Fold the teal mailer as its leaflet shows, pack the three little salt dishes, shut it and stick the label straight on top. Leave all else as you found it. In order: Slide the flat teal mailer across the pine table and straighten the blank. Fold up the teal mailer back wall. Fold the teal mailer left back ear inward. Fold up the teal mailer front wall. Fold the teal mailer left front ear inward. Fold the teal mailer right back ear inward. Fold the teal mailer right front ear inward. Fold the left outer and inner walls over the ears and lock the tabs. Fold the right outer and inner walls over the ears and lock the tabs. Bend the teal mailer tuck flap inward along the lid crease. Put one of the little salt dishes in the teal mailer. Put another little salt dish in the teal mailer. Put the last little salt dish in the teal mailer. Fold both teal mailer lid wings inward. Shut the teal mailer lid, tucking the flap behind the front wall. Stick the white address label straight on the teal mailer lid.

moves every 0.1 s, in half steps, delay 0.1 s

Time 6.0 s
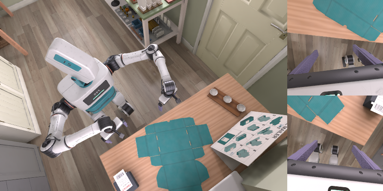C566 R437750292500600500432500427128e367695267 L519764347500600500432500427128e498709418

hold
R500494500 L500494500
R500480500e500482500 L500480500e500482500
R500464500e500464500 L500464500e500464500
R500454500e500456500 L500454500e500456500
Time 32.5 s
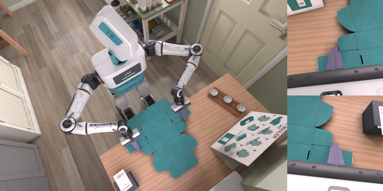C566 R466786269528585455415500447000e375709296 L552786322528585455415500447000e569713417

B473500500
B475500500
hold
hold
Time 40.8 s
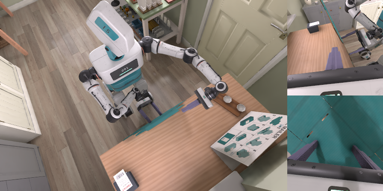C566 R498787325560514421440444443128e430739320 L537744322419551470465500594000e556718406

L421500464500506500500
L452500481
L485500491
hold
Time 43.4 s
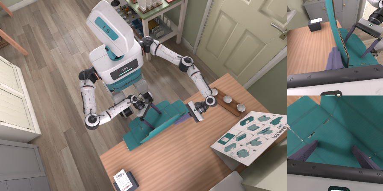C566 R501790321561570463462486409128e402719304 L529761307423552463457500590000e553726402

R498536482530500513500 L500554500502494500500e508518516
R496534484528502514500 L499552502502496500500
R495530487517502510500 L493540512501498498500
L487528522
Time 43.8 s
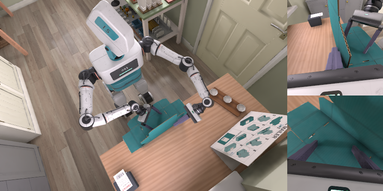C566 R501792319557579478463501407127e398716303 L529770309425552460454500589000e555730406

L486524526501500498500
L486526526503500497500
L485530524
L485532524
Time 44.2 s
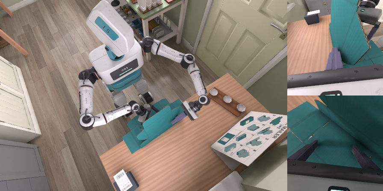C566 R501792319557579477463500407127e398716303 L525775314426554460453500588000e558732413

L485530524
L487526524
L493518514
L499510504
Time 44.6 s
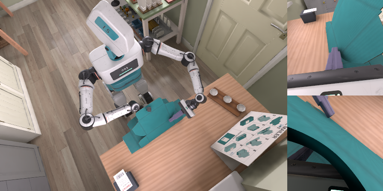C566 R501792319557579477463500407127e398716303 L522779318426554460453500588000e560734419

L509500487502500500500e497490486
L518494473501498498500
L524494463501496498500
L525494461502496500500
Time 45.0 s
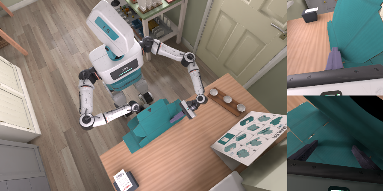C566 R501792319557579477463500407127e398716303 L526777314427554459451500587000e559733414

L523500459500492500500
L523504459500490500500
L523510461500486500500
L526512463502484500500
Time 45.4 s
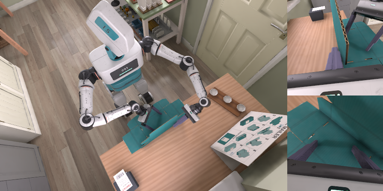C566 R501792319557579477463500407127e398716303 L530777307429554455447500585000e556733408

L536520479505484495500
L546526495507486488500e507484504
L547528507510488483500e511482512
L539524509512492483500e506484509
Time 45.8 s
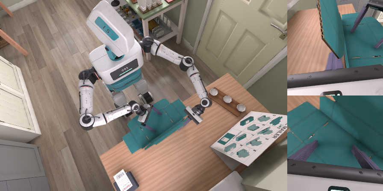C566 R501792319557579477463500407127e398716303 L539782304439562450437500578000e556731408

L532520511512494483500e507480502
L530518511514494480500
L528518512514496480500
L526520512514496482500
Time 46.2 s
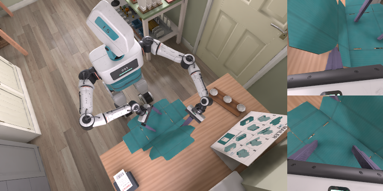C566 R501792319557579477463500407127e398716303 L546786307451574455434502575000e557727408

L523518511512496483500
L523518511512498483500
L516510506508498490500
hold
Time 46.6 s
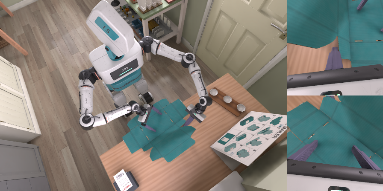C566 R501792319557579477463500407127e398716303 L550789309461583460433504574000e557724408

L501504498
hold
L498502500
L496500517500496500500
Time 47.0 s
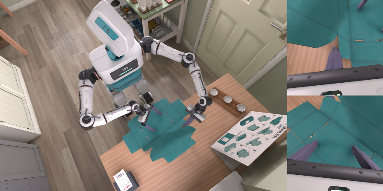C566 R501792319557579477463500407127e398716303 L550789309461583460432504574000e557724408

L492496535500494500500
L486486545502496501500
Re498510499 L480474542e521474550
L469472534500500500500
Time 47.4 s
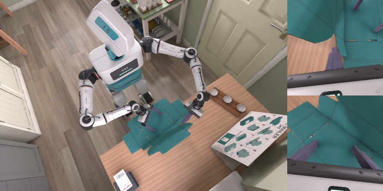C566 R501792319557579477463500407127e398716303 L547785318462583459430504571000e562720419

L459478527
L450484515
L445490502
L443498486
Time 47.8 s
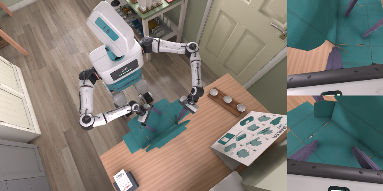C566 R501792319557579477463500407127e398716303 L536781322463583458430504571000e563717424

L446506474
L456514464e487500456
R493528498 L468520454e483504451
L479528450e481510449
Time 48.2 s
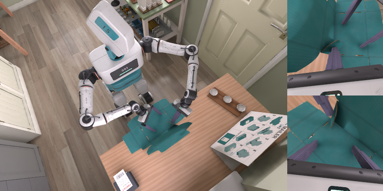C566 R501792319557579477463500407127e398716303 L526783314462583459430504571000e561717416

L488532453
L495522470
L498504492
L499468519
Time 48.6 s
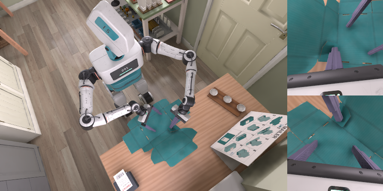C566 R501792319557579477463500407127e398716303 L525787309462583459430504572000e558719410

L494436543
L485438564
R493526498507504504482 L476458576e521468569
R492510492511512510500 L467482582
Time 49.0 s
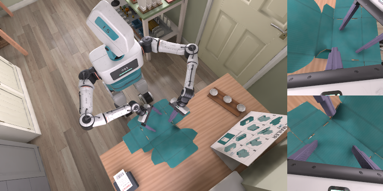C566 R501792319557579477463500407127e398716303 L521774322463583458430505571000e563712423

R490494484514520513500e513474503 L460502586
R493492479516528515500 L453518582
R494494477514532515500 L445526578
R494500477512534516500 L443534576
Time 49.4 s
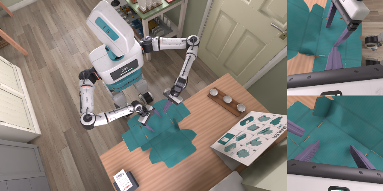C566 R500791315543587476445504416109e403712304 L511777339463583458430504571000e565712436

R496500476512532516500 L442534574
R496502476512532516500 L442532574
R494502475512532516500 L442536572e500510525
R494502477513532517500e536496514 L442544558499494504500e501514512
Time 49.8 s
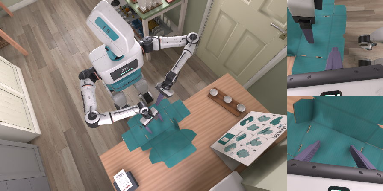C566 R499791309526593475426503433109e410711307 L498785356463583458430504571000e566715444

R495504479510530516500e521494509 L446552540498486507500e501530504
R499518486504518509500e525508508 L457558511495480512500
R499534494501506504500e511516503 L469558483493474512500
R500526498 L481548472490470511500
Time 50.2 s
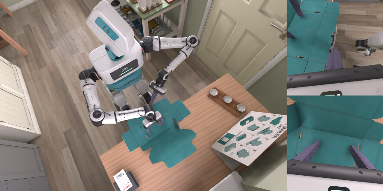C566 R498793306516596477417500444109e416712308 L488797359464578450420501560000e566724442

L491534471488468509500
L499526473490466509500
L502520477489468507500
L502510485493480504500
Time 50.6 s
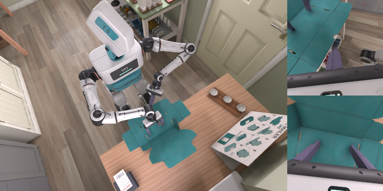C566 R498793306516596477417500444109e416712309 L486803354473572436408500539000e563738441

hold
hold
L501502498
L501500498500502500500
L510488500500508500500
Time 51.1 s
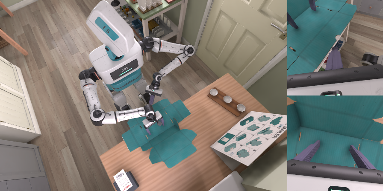C566 R498793306516596477417500444109e416712309 L486803353474571434407500536000e563740441

L521474501502514500500
L518462499502512500500
L515456492501508498500e509452502
L514454488503508497500
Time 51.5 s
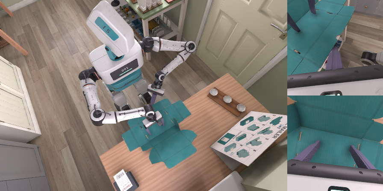C566 R499793306516596476416500445109e416712309 L489797353469571437410500544000e565730444

L516452482503508497500
L519454477502508500500
L520458472502508500500
L520464466501506498500
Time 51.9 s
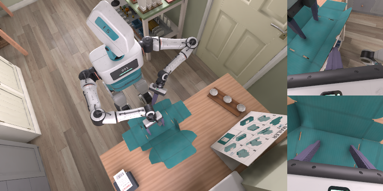C566 R499793306516596476416500446109e416712309 L492787350466573441413499549000e566721442

L519468460501504498500
L520474456
L523478453
L527488452
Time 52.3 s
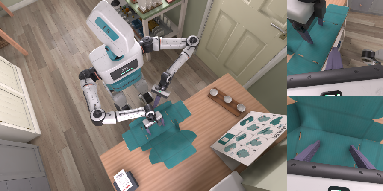C566 R499793306516596476416500445109e416712309 L496782342465575444414499552000e566717437

L527496452e496492476
L528508454e496496474
L527516458e497502478
L518514473
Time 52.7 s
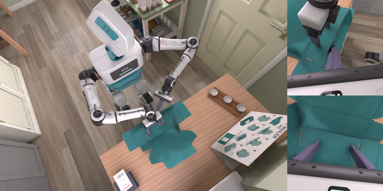C566 R499793306516596476416500445109e416712309 L501781334465575444415499552000e565716433

L508504492
L491492521
L475488548
L469502564500500500500
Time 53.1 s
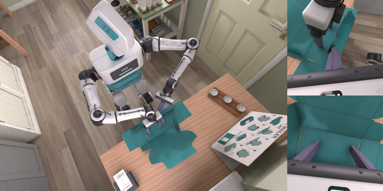C566 R499793306516596476416500445109e416712309 L501781335465574443414500552000e565716435

L475518566
L497530563
L521532559502502500500
L541530549503508497500
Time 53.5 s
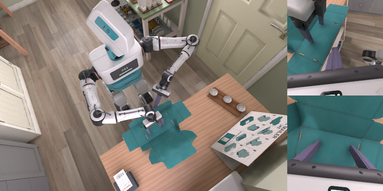C566 R499793306516596476416500445109e416712309 L498785349465574443414500552000e566719448

L551522541504516493500
L556514533508524490500
L557508529510528489500
L556506527510530489500
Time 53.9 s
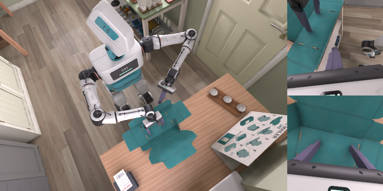C566 R499793306516596476416500445109e416712309 L509789358462578450422502563000e565718458

L555504521508530490500
L546490501504518493500
L536476479e501486481
L530472464e503482472
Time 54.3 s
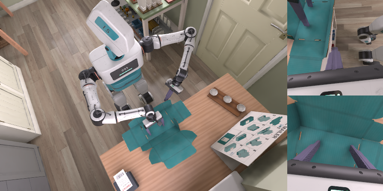C566 R499793306516596476416500445109e416712309 L520787361460582460434504575000e565716458

L524476457
L513482451
L499486447500500500500
L486492446
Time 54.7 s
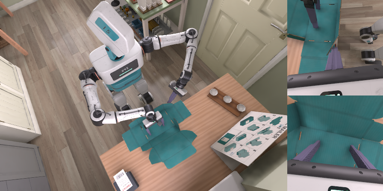C566 R499793306516596476416500445109e416712309 L524783353460583461434503575000e565714452

L477496450
L467502459
L457508468
L451512479500500500500
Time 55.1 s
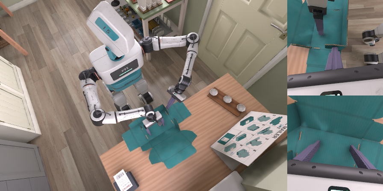C566 R499793306516596476417500445109e416712309 L518782342460583461434503575000e565713438

L448516490
L451522502e496494476
L456524507
L473516507
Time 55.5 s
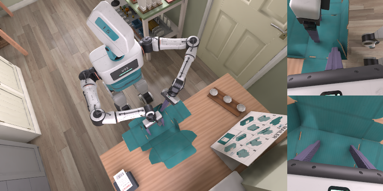C566 R498793306516596476417500445109e416712309 L507785340460583461434504575000e565712432

L494504500
L521476476
L540450453
L545452433
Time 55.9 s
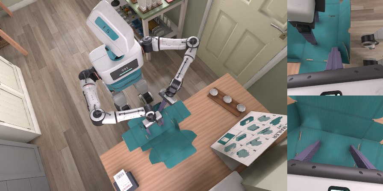C566 R498793306516596476417500444109e416712309 L508782337460583461434504575000e564711430

L539468426
L523486451
L508496482
hold
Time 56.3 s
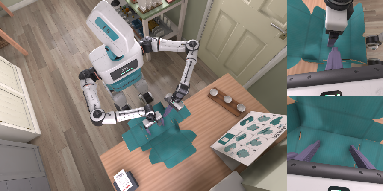C566 R498793306516596476417500444109e416712309 L514776326460583461434503575000e563711423

hold
L502502500
hold
L502502500
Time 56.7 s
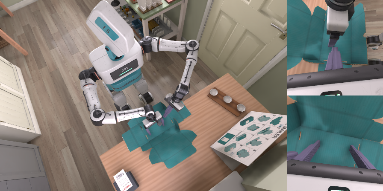C566 R498793306516596476417500444109e416712309 L514776326460583461434503575000e563711423

hold
hold
L500500500
hold
R497520503
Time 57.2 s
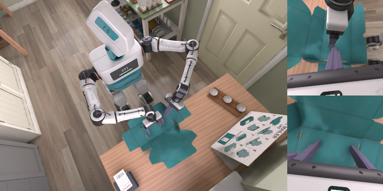C566 R498793306516596476417500444109e416712309 L514776326460583461434504575000e563711424

R497502503 L501502498
R491484498502500501460 L499504496502502500500e496490493
R465476474505500495460 L483514482505510497500
R434478451508500490460e406490472 L467524467509518494540
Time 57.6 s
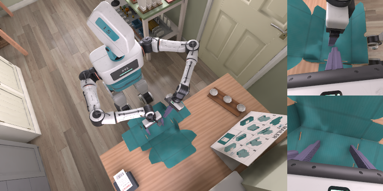C566 R495790304516596478417502445097e411711307 L513777325459584464436503577000e562710420

R419484440510500489460 L459532459510524491540
R417486440510500489460 L461536460508522492540
R419488442510500489460 L467548467505514495540
R419488440510500491460 L473558476503506497540
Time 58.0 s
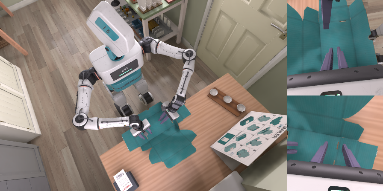C566 R479787292524596484417512445042e392711303 L505784317459588475448500586025e556712406

R421488439510502491469e409508506 L484548487502502500540
R430490435510502489500e424504511 L495530495498500500535
R469498425510500489500 L500522500
R512510415512500489500 L500522502500500500500
